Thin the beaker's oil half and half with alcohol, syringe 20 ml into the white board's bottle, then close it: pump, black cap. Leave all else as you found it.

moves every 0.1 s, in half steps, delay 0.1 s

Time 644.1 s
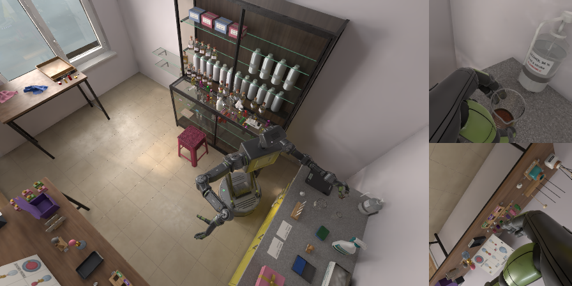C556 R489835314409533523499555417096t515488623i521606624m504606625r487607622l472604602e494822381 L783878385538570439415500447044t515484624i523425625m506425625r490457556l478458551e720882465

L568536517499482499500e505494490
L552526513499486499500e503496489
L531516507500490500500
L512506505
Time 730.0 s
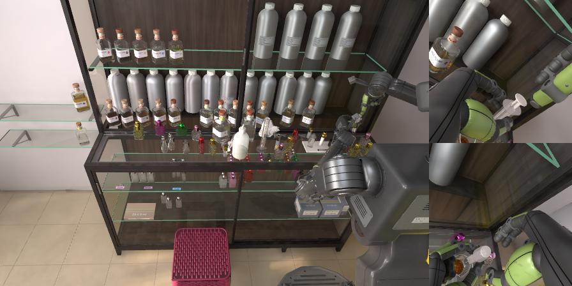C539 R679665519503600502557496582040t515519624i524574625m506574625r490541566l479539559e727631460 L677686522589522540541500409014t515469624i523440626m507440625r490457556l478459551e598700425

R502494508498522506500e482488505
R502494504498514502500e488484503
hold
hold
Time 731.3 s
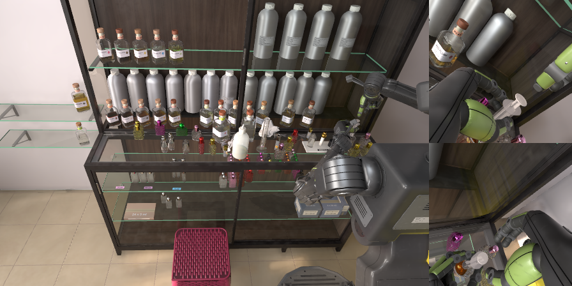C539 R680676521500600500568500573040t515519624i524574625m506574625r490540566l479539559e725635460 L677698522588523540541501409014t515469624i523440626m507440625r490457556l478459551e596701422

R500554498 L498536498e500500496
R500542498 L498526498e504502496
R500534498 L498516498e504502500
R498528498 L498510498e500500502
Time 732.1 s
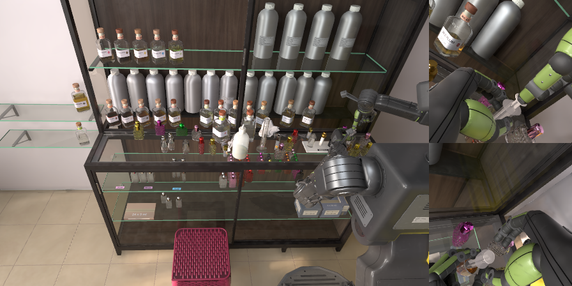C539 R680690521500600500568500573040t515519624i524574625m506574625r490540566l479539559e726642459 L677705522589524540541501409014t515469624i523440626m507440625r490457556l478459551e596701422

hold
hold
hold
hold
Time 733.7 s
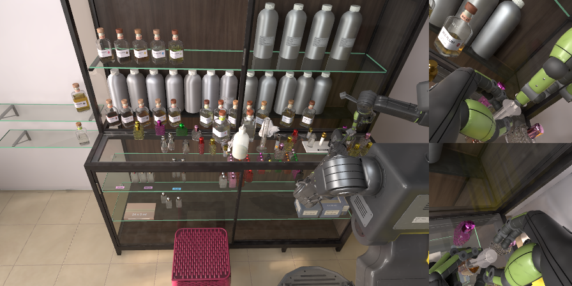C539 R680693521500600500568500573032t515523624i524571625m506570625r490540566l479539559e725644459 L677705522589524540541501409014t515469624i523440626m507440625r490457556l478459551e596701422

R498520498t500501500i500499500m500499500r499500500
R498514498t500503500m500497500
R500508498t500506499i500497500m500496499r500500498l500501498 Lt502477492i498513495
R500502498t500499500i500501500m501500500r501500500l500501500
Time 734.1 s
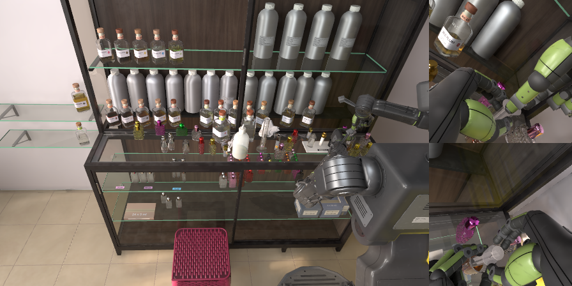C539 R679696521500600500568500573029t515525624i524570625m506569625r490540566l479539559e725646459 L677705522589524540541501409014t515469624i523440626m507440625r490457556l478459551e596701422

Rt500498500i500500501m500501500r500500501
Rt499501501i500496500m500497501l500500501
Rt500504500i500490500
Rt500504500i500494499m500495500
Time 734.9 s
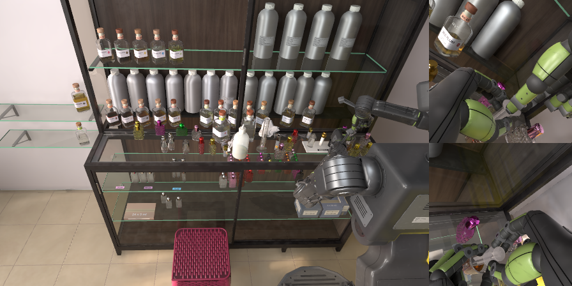C539 R680697521500600500568500573016t515531624i524562625m506561625r490540566l478539559e725646459 L677705522589524540541501409014t515469624i524440626m507440625r490457556l478459551e596701422

Rt500504499i499496499m500497499r500500498l501500499
Rt500501500i500499500m500499500r500500499l501500500
Rt500506499i500498500m500497499r500500499l501500499
Rt501509497i500497499m500496498r500500497l500500497
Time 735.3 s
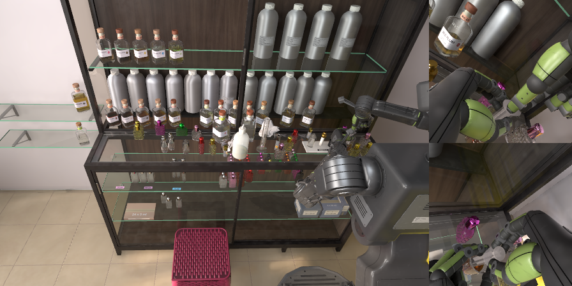C539 R680697521500600500568500573012t515532624i523561625m506559625r490540565l479539559e725646459 L677705522589524540541501409014t515469624i524440626m507440625r490457556l478459551e596701422

Rt501510497m500495498
R498496498t500498501i500501500m500503501r500500501l500500501
R498492498r500500502l500499502
R500488498t499495502i500502501
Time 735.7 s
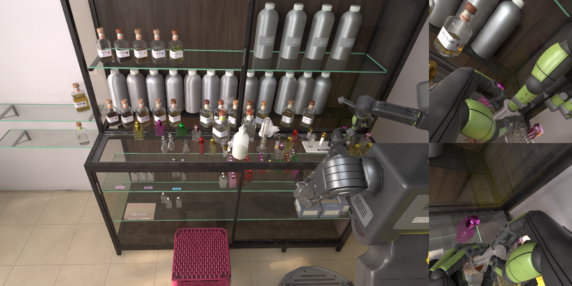C539 R679696521500600500568500573011t515534624i524560625m506559625r490540565l479539558e725646459 L677705522589524540541501409014t515469624i524440626m507440625r490457556l478459551e596701422

R500482498i500500501r500500501l500500501
R500476498r500500501e500484502
R498472498e500480502
R498468498t500502500i500498499
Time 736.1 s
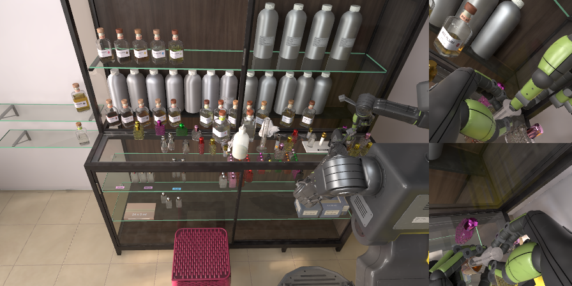C539 R680693521500600500568500573016t515530625i524562626m506561626r490540566l478539559e726643459 L677705522589524540540501409014t515469624i524440626m507440625r490457556l478459551e596701422

R498468498
R498470496t500502500
R500470496t500502499
R500470498t500501499
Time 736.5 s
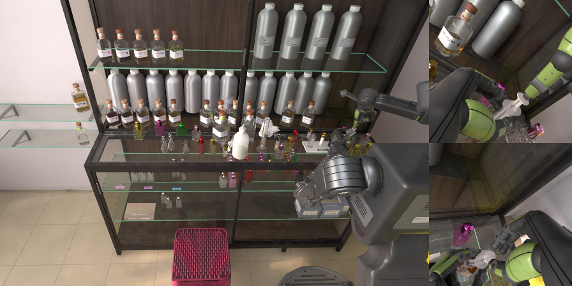C539 R679687521500600500568500573013t515532625i524560625m506561625r490540566l478539559e726640460 L677705522589524540541501409014t515469624i524440626m507440625r490457556l478459551e596701422

R498472498
R498472498
R498474498
R498478498
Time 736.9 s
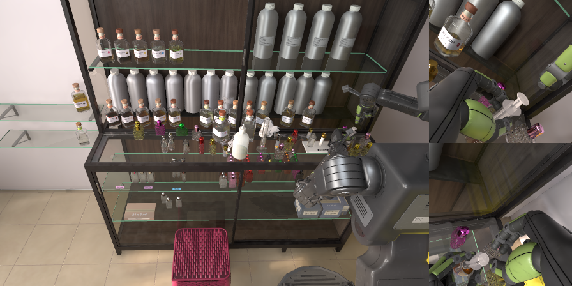C539 R680681521500600500568500573012t515533624i524560625m506561625r490540566l478539559e725638460 L677705522589524540541501409014t515469624i524440626m507440625r490457556l478459551e596701422

R498482496
R498486496
R500490498
R500492498
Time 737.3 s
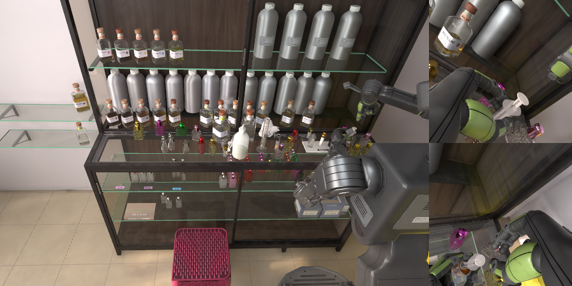C539 R679678521500600500568500573012t515533624i524560625m506561625r490540566l478539559e725636460 L677705522589524540541501409014t515469624i524440626m507440625r490457556l478459551e596701422

hold
R498496498
hold
hold
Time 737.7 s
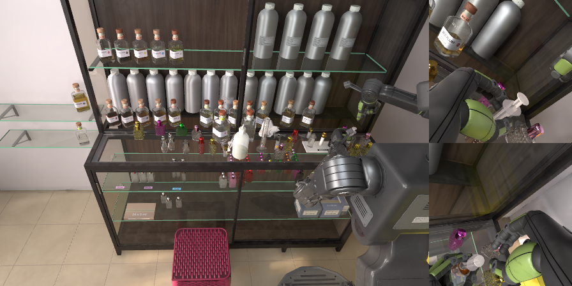C539 R679677521500600500568500573012t515533624i524560625m506561625r490540566l478539559e725636460 L677705522589524540541501409014t515469624i524440626m507440625r490457556l478459551e596701422

hold
hold
hold
Lt504477492i498512496
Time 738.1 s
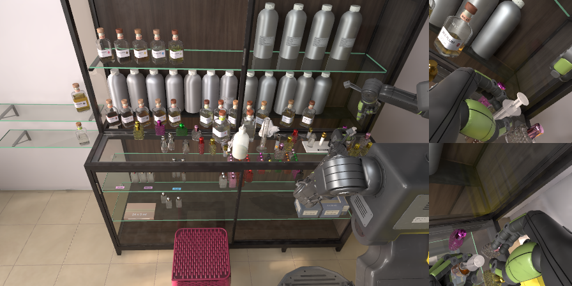C539 R679677521500600500568500573012t515533624i524560625m506561625r490540566l478539559e725636460 L677705522589524540541501409014t515469624i524440626m507440625r490457556l478459551e596701422

hold
hold
hold
hold
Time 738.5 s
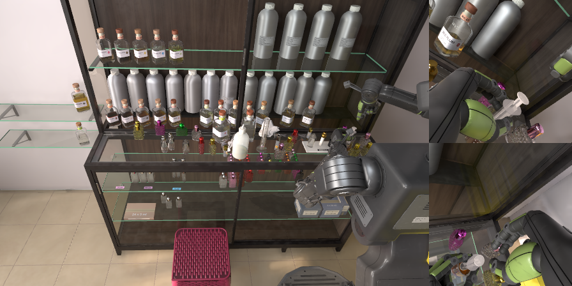C539 R679677521500600500568500573012t515533624i524560625m506561625r490540566l478539559e725636460 L677705522589524540541501409014t516469624i524440626m507440625r490457556l478459551e596701422

Rt500493500i500508500m500507500
Rt500488500i500513500m500512500
hold
Rm500506500
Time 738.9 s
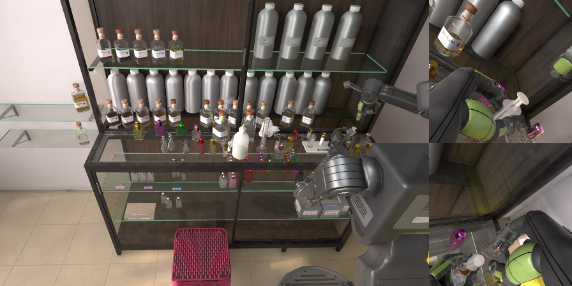C539 R679677521500600500568500573028t515526624i524569625m506569625r490540566l478539559e725636460 L677705522589524540541501409014t516469624i524440626m507440625r490457556l478459551e596701422

Ri500502500
hold
hold
R500492498
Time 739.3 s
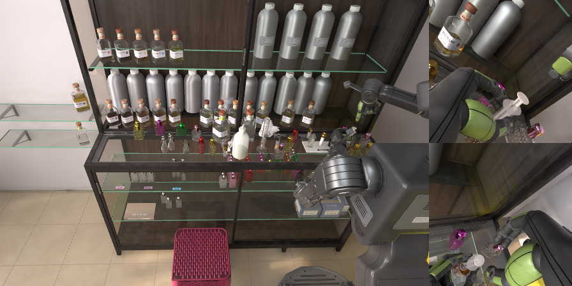C539 R679677521500600500568500573036t515521624i524572625m506572625r490540566l478539559e725636460 L677705522589524540541501409014t516469624i524440626m507440625r490457556l478459551e596701422

R500486498
R498478496
R498472496
R498470498
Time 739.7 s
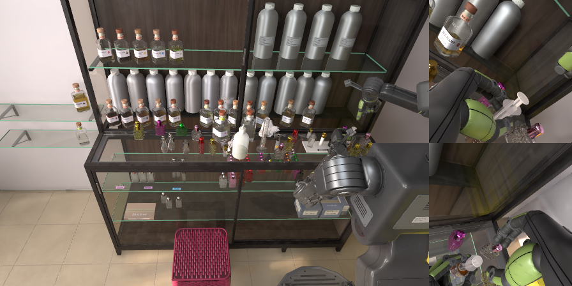C539 R680674521500600500568500573036t515521624i524572625m506572625r490540566l478539559e725634460 L677705522589524540541501409014t516469624i524440626m507440625r490457556l478459551e596701422

R498470498
R498476498
R498484498e498486500
R500484496
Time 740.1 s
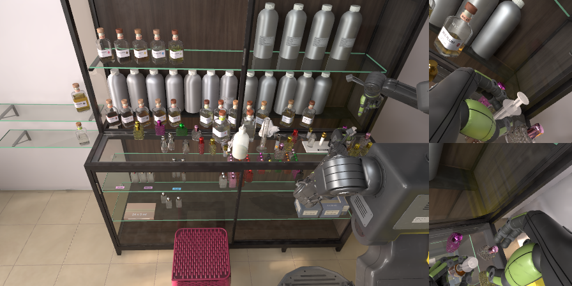C539 R679669521500600500568500573036t515521624i524572625m506572625r490540566l478539559e725632460 L677705522589524540541501409014t516469624i524440626m507440625r490457556l478459551e596701422

R500474496
R498460496e494476500
R498442498e492456498
R498432498e494446494 L498488496
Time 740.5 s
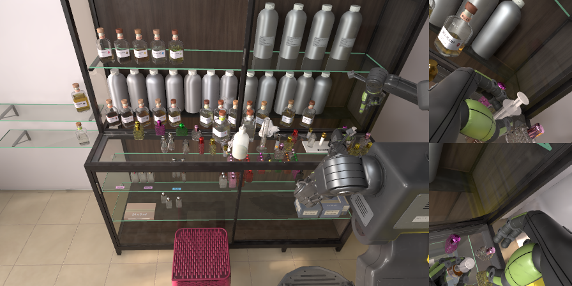C539 R679663521500600500568500573036t515521624i524572625m506572625r490540566l478539559e724625460 L677705522589524540541501409014t516469624i524440626m507440625r490457556l478459551e596701422

R496430498t500505500i500496500m500495500e490440493 L498478496
R492434498e484442493 L500462498
R482444499502496500500t500505500i500496500m500495500e480448493 L500450498
R454464505502486500500t500504500i500496500m500495500e466468500 L498440498
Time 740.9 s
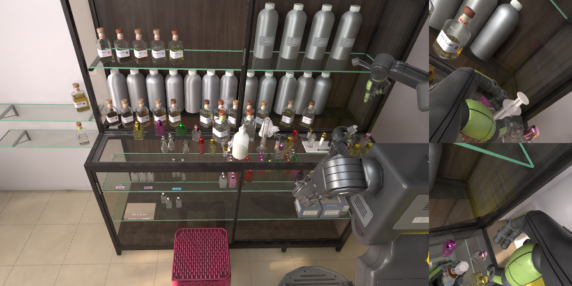C539 R678649521500600500568500574028t515525624i524569625m506568625r490540566l478539559e722613458 L677700522589524540541501409014t516469624i524440626m507440625r490457556l478459551e594700424

R430484508500478500500t500504500i500496500m500495500e450488507 L498438498
R418494510500476500500i500496500m500495500e444498509 L496436498500498500500
R418494510500476500500t500504500i500496500m500495500e442500507 L486442499500496500500
R418492509500474500500t500504500i500496500m500495500e440500505 L464450502500490500500
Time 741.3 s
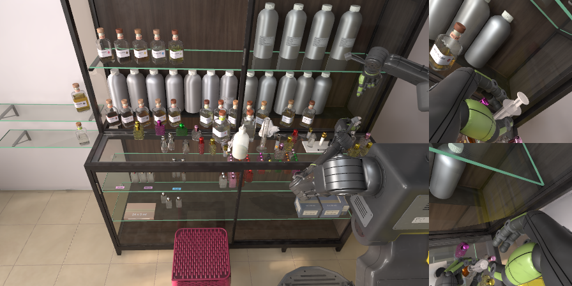C539 R664645524500600500555500583019t515529624i524565625m506562625r490540566l478539559e710611460 L676686522588524541542501409014t516469624i524440626m507440625r490457556l478459551e592697428

R418494509502474500500t500504500i500496500m500495500e440502503 L444464505500484500500
R418492510502474500500t500504500i500496500m500494500e438500499 L436468506500480500500
R420494510502476500500t500504500i500496500m500494500 L432472506498478502500
R422494510500476500500t500504500i500495500m500494500 L432476506498478502500e484502497
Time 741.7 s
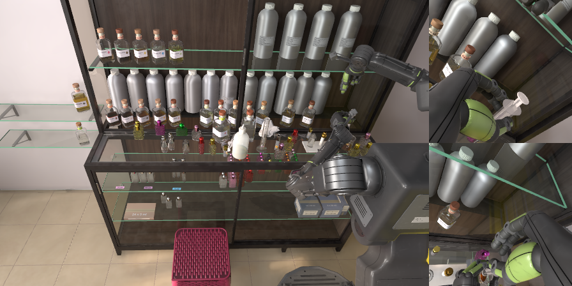C539 R644644527500600500536500593008t515535624i524559625m506555626r490540566l478539559e696611460 L662678524581525553555501416014t516469624i524440626m507440625r490457556l478459551e588697427

R428496508500478502500t500504500i500495500 L434482508500478500500e472496504
R448496505502482502500t500504500i500495500m500497499 L432490508500478500500e466492504
R468496502502488500500t500504500i500495500 L432498508498478502500e462490504
R488496501t500504500i500495500m500499500 L434506508498476502500e462492502
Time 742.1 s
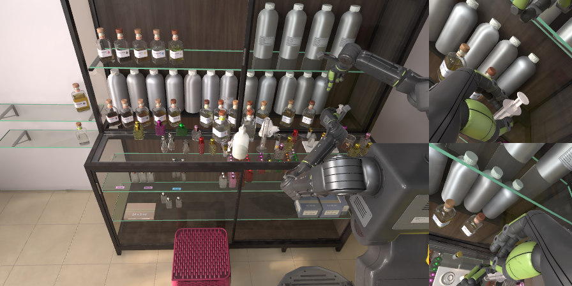C539 R632644529500600500524500597000t515539624i524554625m506551625r490540566l478539559e686611458 L648676526572526564566500425014t516469624i524440626m507440625r490457556l478459551e581696427

R498498498t500501500i500499500 L436512508500478500500t502477492m498510496e474498495
Rt500505498i499497499m500497499r500500499 L438512507500480500500e485504489
Rt501510496i498495498m499495497r500500497l501500497 L444512505498482502500e491506488
Rt501512496i498494498m499494497 L462508502500486502500e496504494
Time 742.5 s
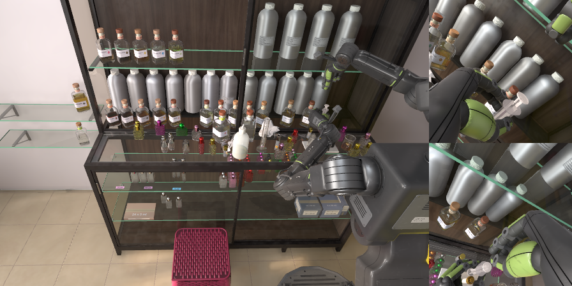C539 R631643529500600500522500597000t515542624i524551625m506550625r490540565l478539559e685611458 L632679529560527576578500438014t515469624i524440626m505440625r490457556l478459551e576697425

Rt500503499i500498499m500498499r500500497l501501497 L478504501500490500500
Rr500500497l501501498
Rt500503499l500501498
Rr500501498 L502498498
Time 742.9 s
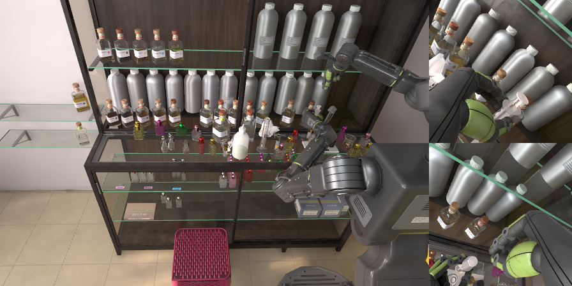C539 R631644529500600500523500597000t515541624i524550625m507550625r490540561l479540555e685611458 L629680530556527578581500442014t515469624i524440626m505440625r490457556l478459551e576697425

Ri499499500
hold
L502496498
R504498496
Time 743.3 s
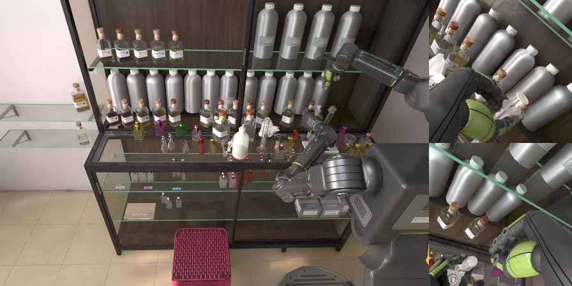C539 R631644529500600500523500597000t515541624i524551625m507550625r490541560l479540554e685611458 L629680530556527578581500442014t515469624i524440626m505440625r490457556l478459551e576697425

L504496498
hold
R504498498
hold
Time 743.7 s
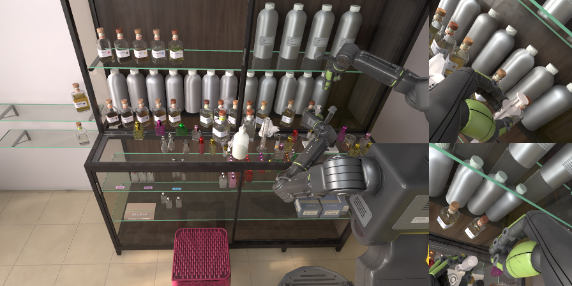C539 R631644529500600500523500597000t515541624i523551625m507550625r490541560l479540554e685611458 L629680530556527578581500442014t515469624i524440626m505440625r490457556l478459551e576697425

hold
R510500495500502500500t500501500i500501500m500502500r500500501l500500501 L510496497500502500500
R524506493500506500500t500491501i502512502m500512501r500500502l501499502 L524492495500506500500
R548516491500514502500t500481501i501522502m500522502r500499505l501498503 L546488491502514500500t502477492i498513495m500509496
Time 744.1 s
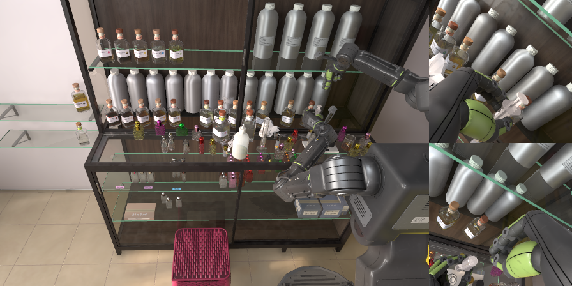C539 R633644529500600500524500597000t515541624i523552626m507551625r490541561l478540555e688612459 L630680529557527577580500441014t515469624i524440626m505440625r490457556l478459551e577697425

R573526488500522502500t500479500i500518500m500518500l501499503 L571482488502524500500
R591532485500528500500i499515499m500514500r500500502l500499502 L589484487502528502500e513486523
R599534483500530500500i499506498m500506499r500500502l500500502 L597486485502530500500e515482525
R601536482500530500500 L599500485502532500500e521488521
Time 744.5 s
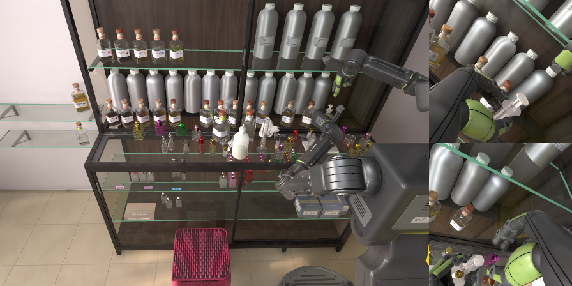C539 R649650526500600501540499591037t515521624i524573626m507572626r490540565l479539558e705615461 L647677527570526567569501427014t514469624i524440626m505440625r490457556l478459551e580695429

R601536482498532500500r500500501e574514496 L597516485502532500500e525492515
R597538483498530500500 L591526485502530500500e525494513
R591534483500528500500 L585530485502528500500e525492511
R573528486498524498500 L567526488502524500500
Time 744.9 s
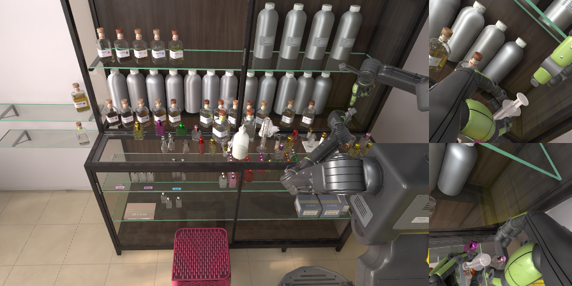C539 R671659523499600501560500580040t515519624i524575625m507574626r490540566l479539559e721618460 L668681523583526549550502414014t514469624i524440626m505440625r490457556l478459551e586694432

R548516491498516498500 L544516492500516498500
R522508495500508500500 L520508495500508498500
R506500496 L504502498
hold
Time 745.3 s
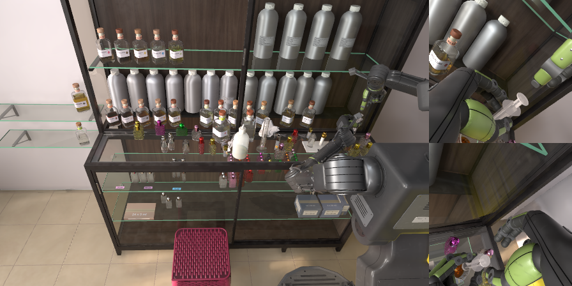C539 R680663521499600500568500573040t515519624i524575625m507574626r490540566l479539559e726620459 L677685522588525540541502409014t514469624i524440626m505440625r490457556l478459551e588693432

R498496496500500498500
hold
R498498498
hold
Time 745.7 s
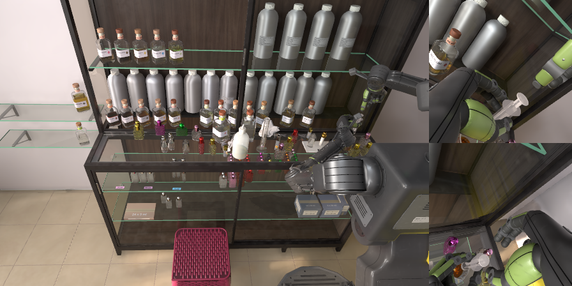C539 R680663521500600500568500573040t515519624i524575625m507574626r490540566l479539559e725620459 L677685522588525540541502409014t514469624i524440626m505440625r490457556l478459551e588693432

hold
R494498498 L496496496
hold
L496498498
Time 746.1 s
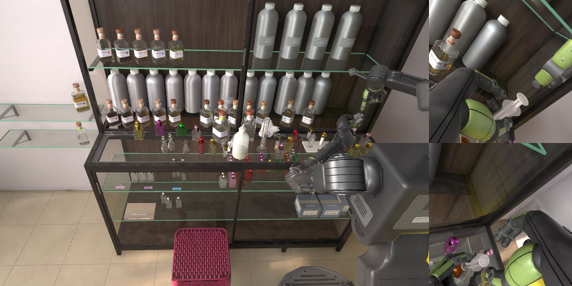C539 R679663521500600500568500573040t515519624i524575625m507574626r490540566l479539559e725620459 L677685522588525540541502409014t514469624i524440626m505440625r490457556l478459551e588693432

hold
hold
R500506498 L500508498
R500518496 L500522498
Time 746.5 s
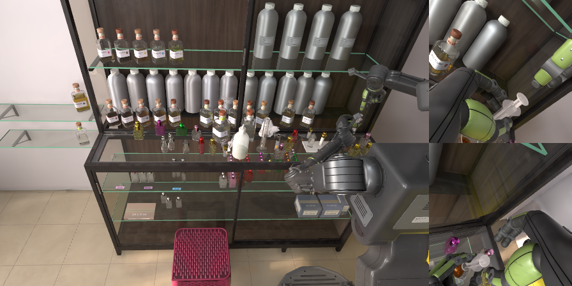C539 R680663521500600500568500573040t515519624i524575625m507574626r490540566l479539559e725620459 L677685522588525540541502409014t514469624i524440626m505440625r490457556l478459551e588693432

R500536496 L500544498498500500500
R500552496 L500558498
R498564494 L502558498e513514483
R498566494 L502548498
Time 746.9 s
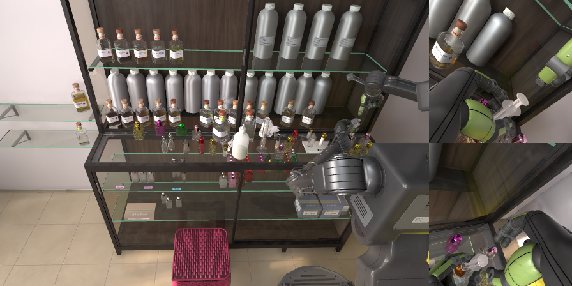C539 R680672521500600500568500573040t515519624i524575625m507574626r490540566l479539559e726626460 L677696522588525540541501409014t514469624i524440626m505440625r490457556l478459551e590697428

R498556496 L498536498
R500542496e498520502 L498526498
R498532496e496514502 L498514498
R498526498e494510502 L498510498
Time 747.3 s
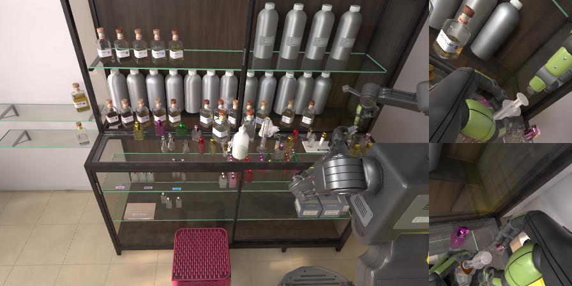C539 R680684521500600500568500573040t515519624i524575625m507574626r490540566l479539559e726631460 L677704522588525540541501409014t514469624i524440626m505440625r490457556l478459551e592699426

R498518498
R500510498
R500502498
hold
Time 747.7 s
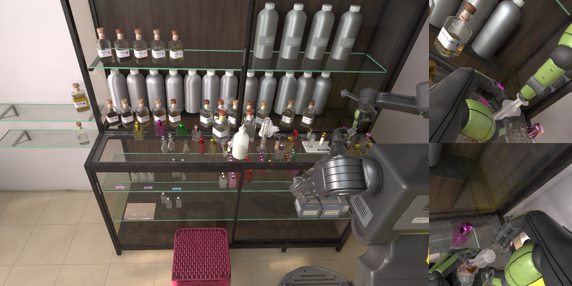C539 R680688521500600500568500573040t515519624i524575625m507574626r490540566l479539559e726632460 L677705522588525540541501409014t514469624i524440626m505440625r490457556l478459551e593699425

hold
hold
hold
hold
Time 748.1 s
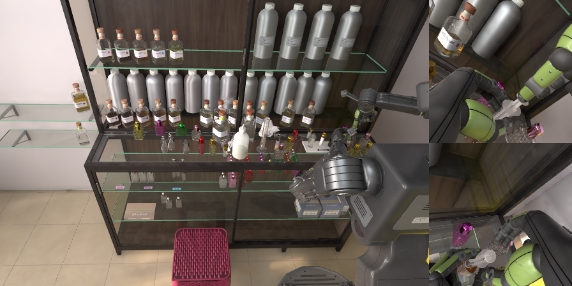C539 R680688521500600500568500573040t515519624i524575625m507574626r490540566l479539559e726632460 L677705522588525540541501409014t514469624i524440626m505440625r490457556l478459551e593699425

R498498498
hold
hold
hold
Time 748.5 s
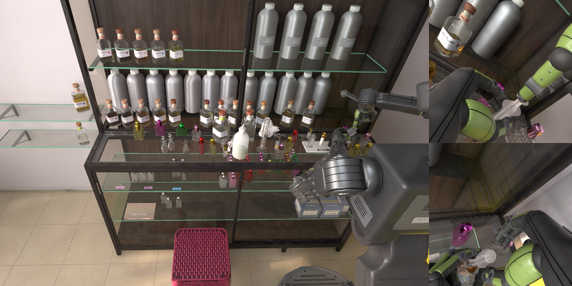C539 R680688521500600500568500573040t515519624i524575625m507574626r490540566l479539559e726632460 L677705522588525540541501409014t514469624i524440626m505440625r490457556l478459551e593699425

hold
hold
hold
hold
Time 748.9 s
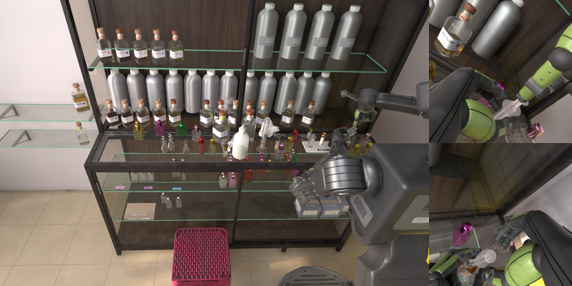C539 R680688521500600500568500573040t515519624i524575625m507574626r490540566l479539559e726632460 L677705522588525540541501409014t514469624i524440626m505440625r490457556l478459551e593699425

hold
hold
hold
hold
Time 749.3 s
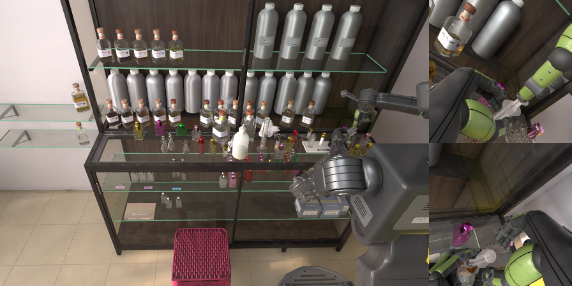C539 R680688521500600500568500573040t515519624i524575625m507574626r490540566l479539559e726632460 L677705522588525540541501409014t514469624i524440626m505440625r490457556l478459551e593699425

hold
hold
hold
hold
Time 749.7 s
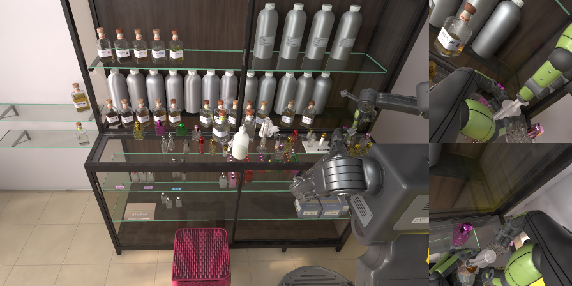C539 R680688521500600500568500573040t515519624i524575625m507574626r490540566l479539559e726632460 L677705522588525540541501409014t514469624i524440626m505440625r490457556l478459551e593699425

hold
hold
hold
hold
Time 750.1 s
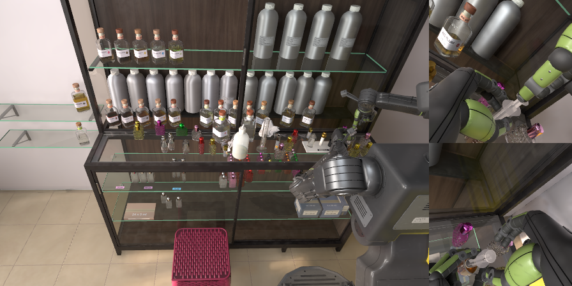C539 R680688521500600500568500573040t515519624i524575625m507574626r490540566l479539559e726632460 L677705522588525540541501409014t514469624i524440626m505440625r490457556l478459551e593699425

Lt504477492i497513495
hold
hold
hold
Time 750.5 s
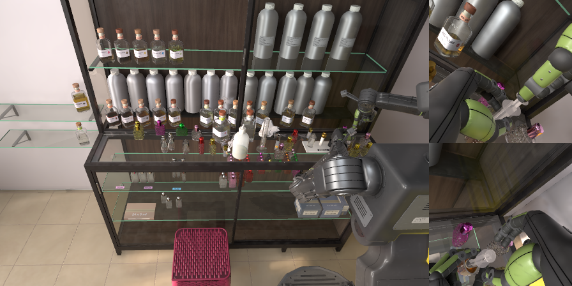C539 R680688521500600500568500573040t515519624i524575625m507574626r490540566l479539559e726632460 L677705522588525540541501409014t515469624i523440626m505440625r490457556l478459551e593699425

hold
hold
hold
hold
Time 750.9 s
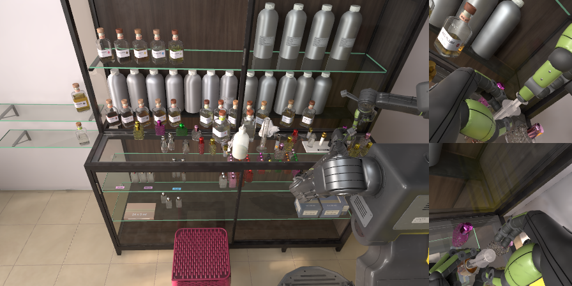C539 R680688521500600500568500573040t515519624i524575625m507574626r490540566l479539559e726632460 L677705522588525540541501409014t515469624i523440626m505440625r490457556l478459551e593699425

hold
hold
Rt500501500i500499500m500498500
R498500496t500505500i500496500m500495500
